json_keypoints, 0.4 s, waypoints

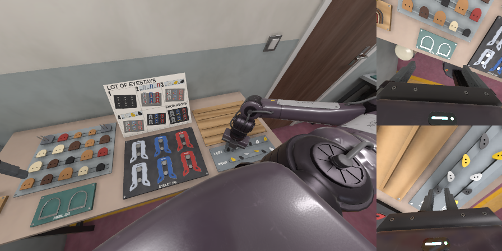R 263 -387 33, -1 0 -100, -87 -50 1, 24. L 445 361 274, 0 0 -100, 0 -100 0, 110. Base. Head -31 53. Camera 117 -39 633, 52 -32 -80, -52 -85 0
{"right": {"points": [264.0, -386.9, 153.4, 282.4, -376.3, 33.3, 244.3, -398.1, 33.6]}, "left": {"points": [445.3, 360.7, 393.9, 445.0, 295.7, 274.0, 445.1, 425.7, 273.9]}, "base": [0.0, 0.0, 0.000], "head": [-0.548, 0.920]}

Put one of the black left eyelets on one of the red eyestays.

{"right": {"points": [265.1, -384.6, 153.4, 283.4, -374.0, 33.3, 245.3, -395.8, 33.6]}, "left": {"points": [445.6, 361.6, 393.5, 445.4, 296.5, 273.6, 445.5, 426.5, 273.5]}, "base": [0.4, 0.5, 0.000]}
